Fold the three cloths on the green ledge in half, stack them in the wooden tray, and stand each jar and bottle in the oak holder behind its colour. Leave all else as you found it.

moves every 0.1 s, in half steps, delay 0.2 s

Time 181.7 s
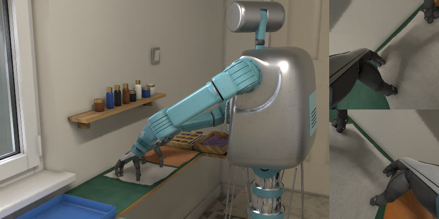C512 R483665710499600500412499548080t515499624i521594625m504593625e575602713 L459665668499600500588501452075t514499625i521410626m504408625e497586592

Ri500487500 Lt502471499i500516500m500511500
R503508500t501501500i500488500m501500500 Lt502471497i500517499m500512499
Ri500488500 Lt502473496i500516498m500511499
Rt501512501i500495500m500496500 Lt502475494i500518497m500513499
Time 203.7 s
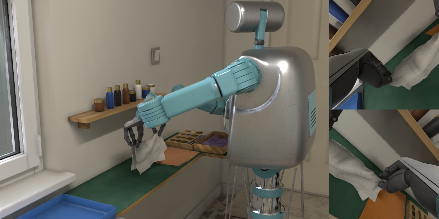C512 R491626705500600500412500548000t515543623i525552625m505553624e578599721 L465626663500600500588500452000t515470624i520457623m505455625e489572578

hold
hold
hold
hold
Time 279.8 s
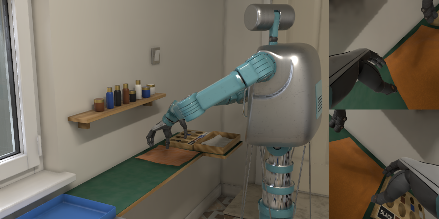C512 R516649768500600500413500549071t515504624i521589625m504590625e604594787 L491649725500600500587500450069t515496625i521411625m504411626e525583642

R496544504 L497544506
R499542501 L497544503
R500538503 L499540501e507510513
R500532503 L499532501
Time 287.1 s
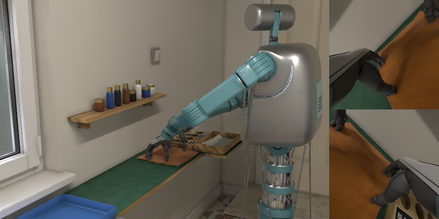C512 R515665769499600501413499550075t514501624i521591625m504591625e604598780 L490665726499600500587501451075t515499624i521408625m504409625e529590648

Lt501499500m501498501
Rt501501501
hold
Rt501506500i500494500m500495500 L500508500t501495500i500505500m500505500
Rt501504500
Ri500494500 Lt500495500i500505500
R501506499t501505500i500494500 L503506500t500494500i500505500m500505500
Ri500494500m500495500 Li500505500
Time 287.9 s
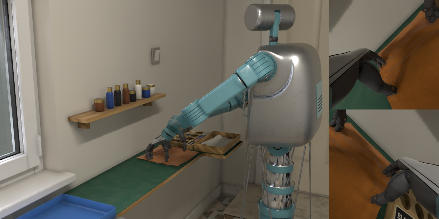C512 R515665769499600501413499549071t515502624i521586625m504590625e604598780 L490665726499600500587501451071t515498624i521413625m504410625e529590648

Rt501506500i500495500 Lt500494500i500505500
Rt500506500i500495500m501495500 Lt500494500i500505500m501505500
R501508501t500506500i500495500m501495500 L501508499i500505500
Rt500506500 Lt501494500i500505500m500505500
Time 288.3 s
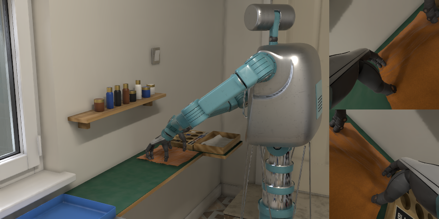C512 R515665769500600501413499549065t515504624i521580625m504589625e604598780 L490665727499600500587501451065t515495624i521417625m504411625e529590648

Rt500502500i500495500m500495500 Li500505500m500505500
Ri500496500 L501506499t500494500i500505500
R503506500i500496500 Lt500494500i500505500m500505500
Ri500496500m500500501 L501508499t500494500i500505500m500505500
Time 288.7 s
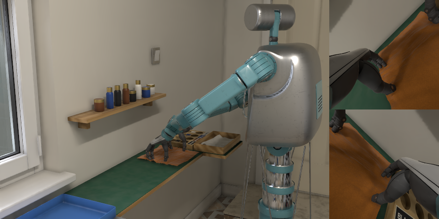C512 R515665769499600501413499549061t515505624i521575625m504588625e604598780 L490665727499600500587501451060t515492624i521420626m504413625e529590648

R503508500i500496500m500501500 Lt500494500i500505500m500505500
Ri500496500 Li500506500m500505500
Ri500496500 Lt500494500m500505500
Ri500496500 Li500506499m500505500
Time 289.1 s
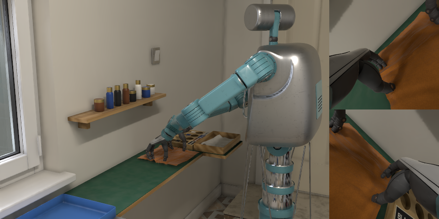C512 R515665769499600501413499549058t515505624i521570625m504587625e604599780 L490665727499600501587501451054t515489624i521422626m504417625e529590648

Ri500495500 Li500501499m500505500
Lt500495500m500505500
R503506500t500503500i500499499 L501506499i500498500m500502500
R503508500t500507500i500496499m500498500 Lt501495500m500501500
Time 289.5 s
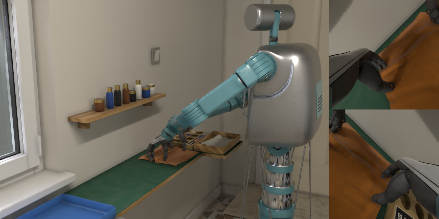C512 R515665769499600501413499549058t515505624i521569626m504587625e604598780 L490665727499600500587501451049t515487624i521425625m504420625e529590648

Rt501511500i500494498m500497500 Lt501495500
Rt501512500i500493499m500496500 L501508499t501495500
Rt501512500 Lm500501500
Ri500496500m500495500 Lt500495500
Rt501510500i500496500m500495500 Lm500501500
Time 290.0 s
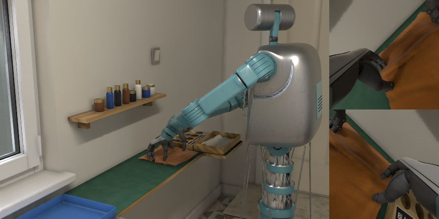C512 R515665769500600501413499549051t515509624i521564624m504586625e604598780 L490665727499600500587501450048t515485624i521423625m504419625e529590648

Rt501510500 Lt501495500
Rt501510499i500497499m500495500 Lt501497500i500501500
R499506501t501511499i500497499m500495500 L499506499t501493499i500504500m500503500
Rm500495500 Lt501490498i500506499m500504499
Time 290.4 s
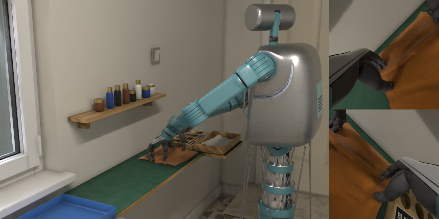C512 R515665769500600500413500549045t515512624i521560624m504584625e604598780 L490665727500600500587500451048t514485625i521423625m504419625e529590648

Rt500508499i500497500m500495500
R503506500t500507499m500495499 L501506499t501492499i500505499m500504499
Rt500507500i500497500m500495500 L501506499t500495500i500504500m500504500
Ri500497500m500494500
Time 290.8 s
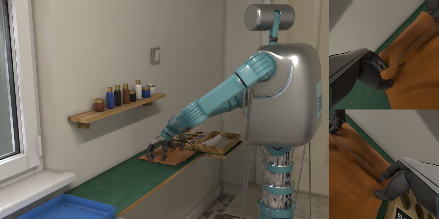C512 R515665769500600501413499549033t515520624i521556624m504581625e604598780 L490665727499600500587501450037t516476623i521428624m504421624e529590648

R501506501t500505500i500497500m500495500 L501508499t500497500i500504500m500504500
Rt500506499i500497500m500495500 Lt500496499i500505499m500504500
Rt500507499i500496500m500495500 Lm500504500
Lt500495499m500504500
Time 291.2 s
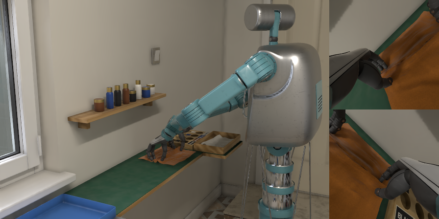C512 R515665769500600500413500549027t515523624i521553624m504576625e604598780 L490665727499600501587501451032t516474623i521430625m504424625e529590648

Rt500506499i500497499m500495499 Li500503500
R501508501t501506499i500497499m500495499 Li500503500
Li500503500m500504500
Ri500498500m500496500 Lt500497500
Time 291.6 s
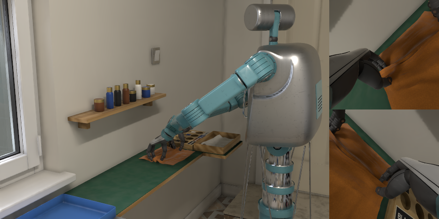C512 R515665769499600501413499549019t515528623i521549623m504574625e604599780 L490665727499600501587501450027t515471623i521432624m504425625e529590649

Rt500505499i500498500 Li500504500m500504500
Rm500497500
Ri500498500 Lt500497499i500504499m500505499
Rt500505499m500497500 Lt501496500i500505499
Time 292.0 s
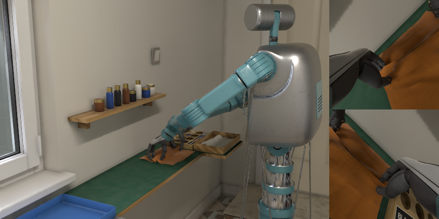C512 R515665769500600501413499549014t515529623i521547623m504570625e604598780 L490665727499600501587501451024t515470623i521433625m504427625e529590649

Ri500498500
Rt501506499m500497500
Ri500498499 Lt501496499i500506499m500502500
Rt500506499i500497499m500497500
Rm500497500 Lt500497499m500502500
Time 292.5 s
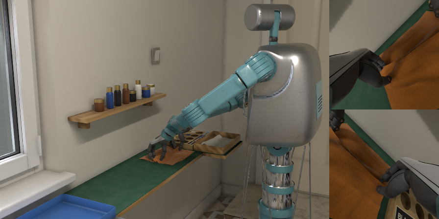C512 R515665769500600501413499549012t515530623i521546624m504568624e604598780 L490665727499600501587501451018t516467623i521435625m504432624e529590648

hold
Rt501507499i499497499m500497500
Lt500498500i500505499
Ri499496499
Rt501508498m500498500 Lt500497500m500501501
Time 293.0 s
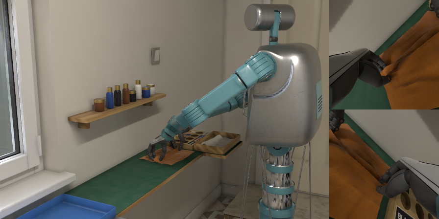C512 R515665769500600500413499549010t515531624i521546624m504565624e604598780 L490665727499600501587501451016t516466623i521435625m504433624e529590648

Ri500495498m500498500 Lt500497499i499506499m500502500
hold
Rt501509498m500498500 Lt500496499
Li500506499
L503510497
Lm500501500
Lm500502500
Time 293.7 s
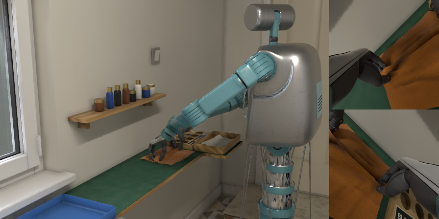C512 R515665769500600500413499549008t515531624i522545624m504563625e604598780 L490665727499600501587501451012t515464623i521437625m504435624e529590648

hold
R501506501t501510498m500498500 L503508497t500496499i500506498
hold
R501504501 L503506497
L501504499
Rt500510497m500498499
R503502500 L500502500m500501500
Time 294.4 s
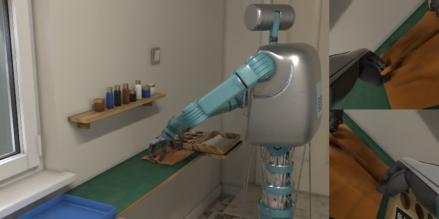C512 R515665769500600500413500549007t516532624i522545624m504563625e604598780 L490665727500600500587501451009t515463622i521441624m504436624e529590648

Li500503499
R500504500
hold
Li500503500
hold
R500502500 Lt501497499m500501500
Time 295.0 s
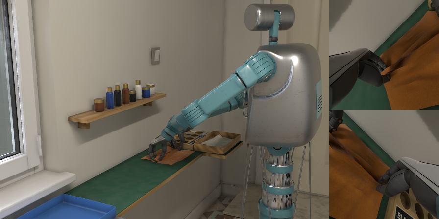C512 R515665769500600501413500549007t516532624i522546624m504562624e604599780 L490665727500600500587500451008t516463622i521442624m504437624e529590648

L501502499t501496499i499503499
Lm500502500
hold
L499502499
Li500504499
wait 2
Rt501512497i498493497m501498500 Lt500494499i500505499m500501500
Rt501517495i498490495m501496499 Lt501489496i500508497m501503499
Rt501518494i498489495 Lt501488496i500509497m501504499
Rm500496498 Lt501488496i499510497
Li499509497
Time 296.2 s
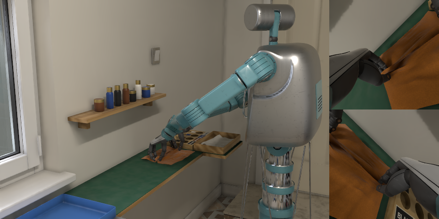C512 R515665769500600501413500549006t516533624i521546624m504561624e604599780 L490665726500600500587500451004t516460622i521443624m504439624e529590648

Lt501489496m500503499
Lt502489496i500509497m500504499
Li500510497
hold
Lt501488496
Li499510496m500504499
R500498503 L501500499
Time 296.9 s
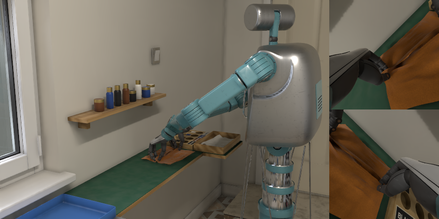C512 R515665768500600500413500549005t514533624i518547624m504560623e604599780 L490665727500600500587501451001t516459623i522444625m505441624e529589648

R500494503 L504496499t501487495i499511496
R500486503 L501490499m500504498
R501482501 L501484499
R500478500m500499500 L501478499
R500474500 L503474497m500504499
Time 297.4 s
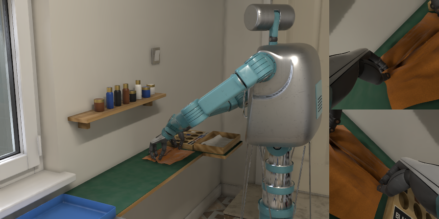C512 R515663769500600501413500549004t514533624i518547624m504558623e604598781 L491663726500600500587500451001t516459623i522444625m505442624e528589647

R500472500 L503472497
R501472501t503517494 L503474497
R501476501 L501478499
R500480500 L501482499t501486495i498511496
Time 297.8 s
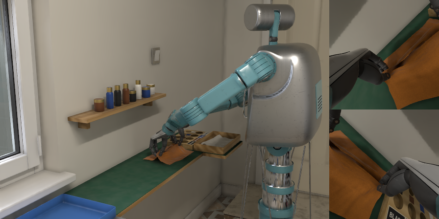C512 R515657769500600501413499550004t514533624i518547624m504557623e605597783 L492657726500600500587500451001t516459623i522444625m504442624e527587645

R500486500 L501486499
R500490500497500500500 L500490500
L500494500i499512495m500504498
R499498501500500500500 Lt502485494
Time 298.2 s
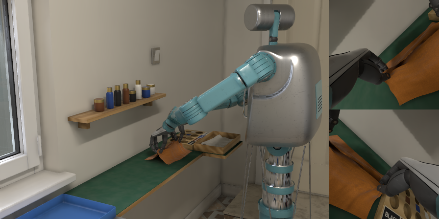C512 R515654769500600500413500549004t514533624i518547624m504557623e605597785 L492654726500600500587500451001t515459623i521444625m504442624e526586644

hold
R500500500
hold
hold
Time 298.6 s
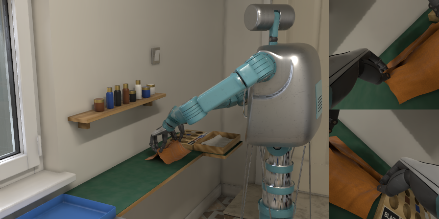C512 R515653769500600500413500549004t514533624i518547624m504557623e604596785 L492654726500600500587500451001t515459623i521444625m504443624e526586644

R500496500 L500496500
R500490500 L500490500
R500482500 L500480500
R501474499500498500500 L501474499
R501466499 L504466499
R503460497500498500500 L507458498e486478492
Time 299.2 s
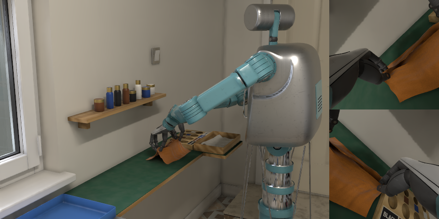C512 R515651769500600500413500549004t514533624i518547624m504557623e605596786 L492651726500600500587500451001t515459623i521444625m504443624e526585643

R506456497e497484517 L507454498
R506454497500498500500 L508454497499500499500
R508454494 L513454496
R513458493501498499500 L515456493
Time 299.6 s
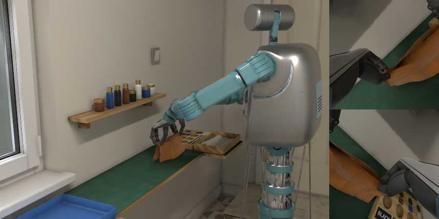C512 R516642768499600500412500548003t514533624i518547624m504557623e604593789 L493642725500600500587500451001t515459623i521444625m504443624e523580641

R515458490 L517458491
R517458488 L521460490
R518464490 L520464488
R517470491500498500500 L518470490
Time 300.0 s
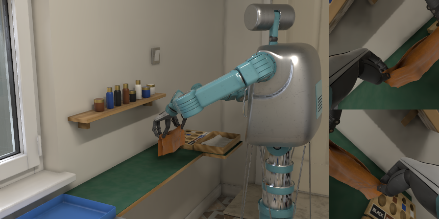C512 R519633766500600501412500547003t514533624i518547624m504557623e605592791 L497633724500600500587500451001t515459623i521444625m504443624e522577638

R515478493 L515476493
R511484494 L511484494
R507492496 L507490496
hold
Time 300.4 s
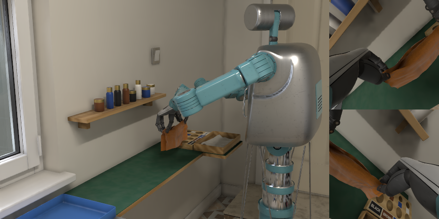C512 R522627765500600501411499546003t514533624i518547624m504557623e605591793 L500627722500600500587500451001t515459623i521444625m504443624e521576636

hold
R500500500
hold
hold
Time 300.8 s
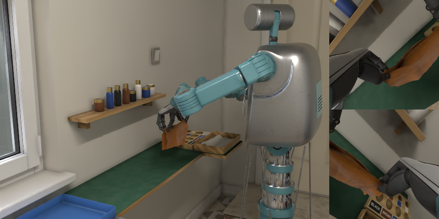C512 R523626764500600501411500546003t514533624i518547624m504557623e606591793 L501626721500600500587500451001t515459623i521444625m504443624e521575635

hold
hold
hold
hold
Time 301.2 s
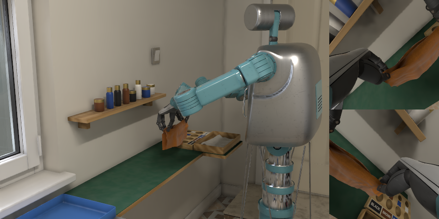C512 R523626764500600501411500546003t514533624i518547624m504557623e605591793 L501626721500600500587500451001t515459623i521444625m504443624e521575635

hold
hold
hold
hold
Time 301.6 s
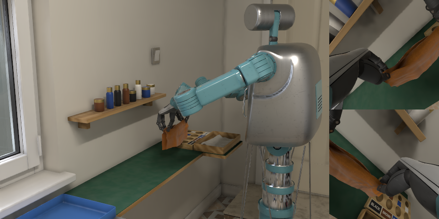C512 R523626764500600501411500546003t514533624i518547624m504557623e605591793 L501626721500600500587500451001t515459623i521444625m504443624e521575635

hold
hold
hold
hold
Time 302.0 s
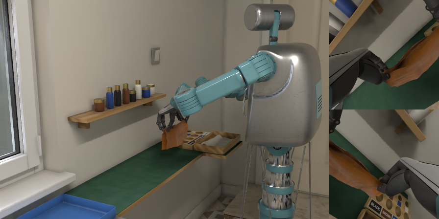C512 R523626764500600501411500546003t514533624i518547624m504557623e605591793 L501626721500600500587500451001t515459623i521444625m504443624e521575635

hold
hold
hold
hold
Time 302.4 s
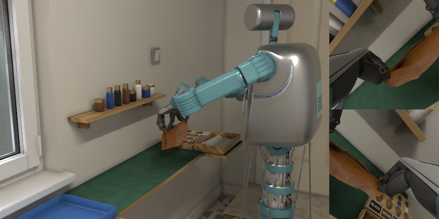C512 R523626764500600501411500546003t514533624i518547624m504557623e605591793 L501626721500600500587500451001t515459623i521444625m504443624e521575635

R496500499 L496500499501500501500
R490498499500500503500 L491500497
R484498496501500504500 L484500496503500503500
R480500495501500504500 L479500493503500506500
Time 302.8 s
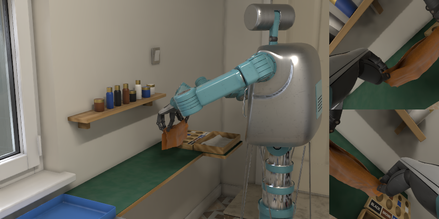C512 R522626764500600501411499546003t514533624i518547624m504557623e605591792 L501626721500600500587500451001t515459623i521444625m504443624e521575635

R474500492503500506500 L476500490504500507500
R472500489504500507500 L472500489506500508500
R467500488504500510500 L466500486507500510500
R462500485506500511500e480496483 L463502484506500511500
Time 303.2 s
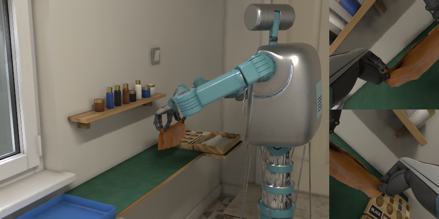C512 R517626763496600502412495546003t514533624i518547624m504557623e602591789 L496626720496600503587505451001t515459623i521444625m504443624e522575632

R463506481507500513500e480498480 L463510481506500511500
R466514481507500513500 L467518479506500511500
R473524482506500511500 L471524481506500511500e507504479
R480532483504500510500 L480532483506500508500e508508483
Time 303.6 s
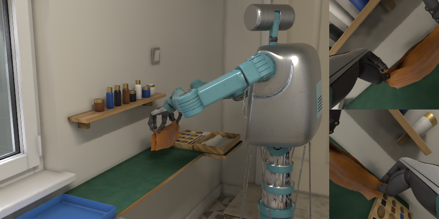C512 R510627759488599507412486546003t514533624i518547624m504557623e598590785 L488627716488599507586514451001t515459623i521444625m504443624e523576627

R490538487503500508500 L491538489506500508500e513516487
R500542489503500508500 L503542491504500507500
R510544493504500507500 L510542493504500507500
R514542494503500506500 L514542494503500506500
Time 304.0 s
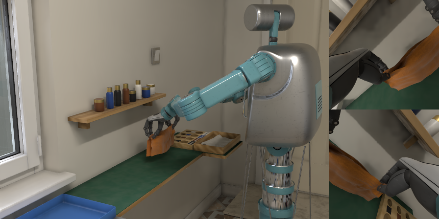C512 R506634756481598510413479546003t514533624i518547624m504557623e598594781 L484634713481598511585522452001t515459623i521444625m504443624e525579624

R518540493503500506500 L518540493503500506500
R521538490503500506500 L521538490503500506500
R524536487503500506500 L524534487504500507500
R528532485503500506500t503518494 L527532484503500506500
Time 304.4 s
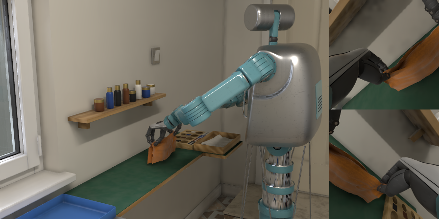C512 R509642755477597512415474545003t514533624i518547624m504557623e603598779 L487643712477596513584526452001t515459623i521444625m504443624e529584623

R528532485503500506500 L527532484501500504500
R527532484e517514497 L528532485
R525532485e514510497 L527532487
R524532487499500499500 L524532487
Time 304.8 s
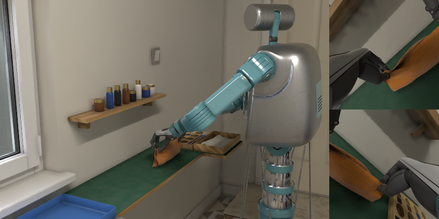C512 R514650752473595514416470544003t514533624i518547624m504557623e607602778 L493650709474595515583530453001t515459623i521444625m504443624e533589620

R522532488497500497500 L522530488500500497500
R520528488499500496500 L518528490499500496500e504504499
R515522490499500496500 L514522491497500494500
R513518493499500496500 L511518494
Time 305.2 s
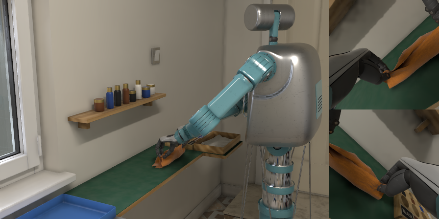C512 R519656749474596513415471545003t514533624i518547624m504557623e610605777 L498656706475596515583529453001t515459623i521444625m504443624e536591619

R510514496499500496500 L511514494497500497500
R507510496 L507510496
R503504497499500499500 L501504499500500497500
L500502500
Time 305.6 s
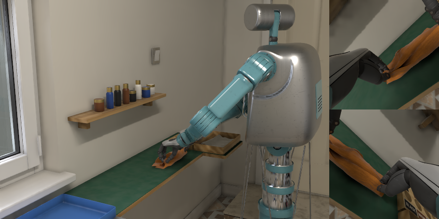C512 R522660748477597512415474545003t514533624i518547624m504557623e611606776 L500660705477596513584526452001t515459623i521444625m504443624e536591619

L500498500500500500500
hold
L500500500
hold
Rt503514496i502491496m500502501
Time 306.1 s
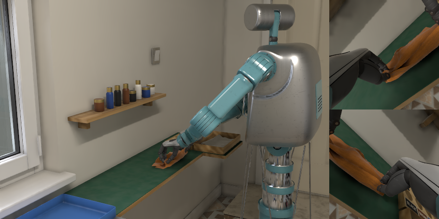C512 R522660747477597512414475545003t514533624i518547624m504557623e611606776 L501660705478597513584526452001t515459623i521444625m504443624e536591619

R500498500499500499500t502498500i503508502m500513503
R500496500t501480501i503532503m500525503
R500494500499500496500t500473501i500539501
R500494500497500494500t500475500i499529500m500515500
R500492497497498494500t500487499i499516498m500509499
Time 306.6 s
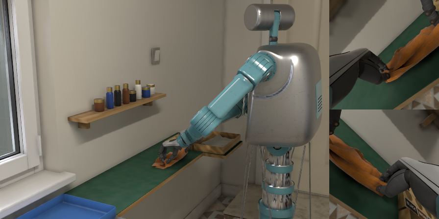C512 R522659747479597511414476545039t515520625i522571628m504578626e611605776 L501660705478597513584526452001t515459623i521444625m504443624e536591619

R501492499497500494500
R501494499497500492500
R501496499496500490500
R500498497494500492500
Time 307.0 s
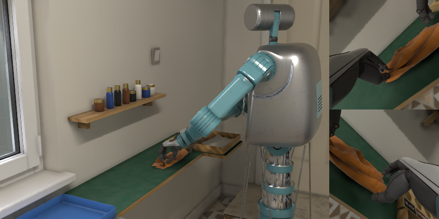C512 R523658747484598509413482545064t515507624i521587626m504586625e610605777 L501660705478597513584526452001t515459623i521444625m504443624e536591619

R500500497494500492500
R501500499496500490500
R503500497496500490500
R503500497496502493500
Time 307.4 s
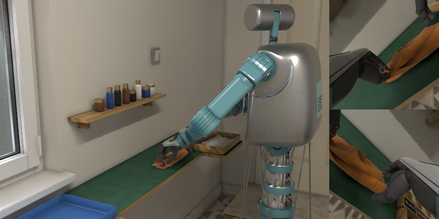C512 R523658746491599505412489546065t515507624i521587626m504587625e608604776 L501660705478597513584526452001t515459623i521444625m504443624e536591619

R501500499496502493500
R501500499496502493500
R501498499496502493500
R501500499497500494500
